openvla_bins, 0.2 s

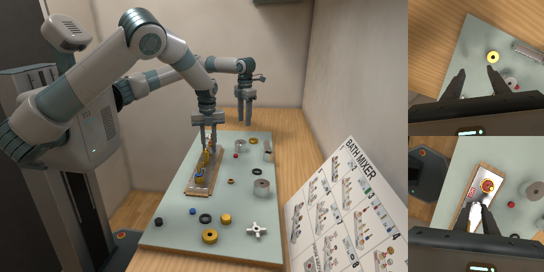R 22 55 1020, 5 91 42, 99 -9 6, 29. L 195 -73 1186, 5 91 42, 35 37 -86, 60. Base. Camera 556, -5 -91 -42

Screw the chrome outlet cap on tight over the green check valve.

128 128 128 128 128 128 38 128 128 128 128 128 128 119 128 128 128
